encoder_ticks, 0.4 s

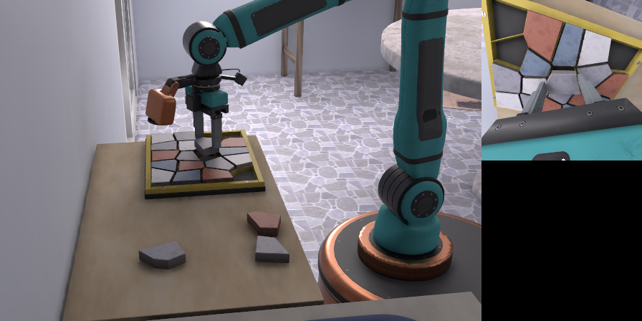R joints -15 -2 111 0 70 -20, 601 150 869, 0 0 -100, -57 82 0, 61. Camera 549 1505 1423, -2 -91 -41, -100 2 -1
1872,2028,3315,2049,2850,1825,61

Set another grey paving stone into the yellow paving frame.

1871,2029,3317,2049,2846,1824,57
